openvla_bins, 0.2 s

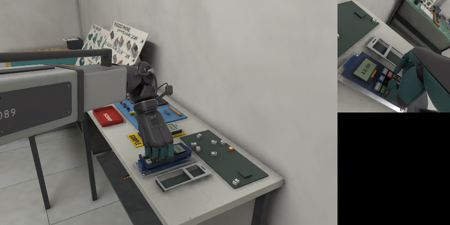R -19 125 778, -1 84 54, 46 48 -75, 2, tips 18 32 104, 18 64 105, 7 35 82, -9 30 75, -18 31 66. Base. Camera 479, 1 -90 -43

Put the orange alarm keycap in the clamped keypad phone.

131 123 127 128 127 128 8 128 128 128 128 128 128 127 129 130 128 128 130 128 128 129 128 128 128
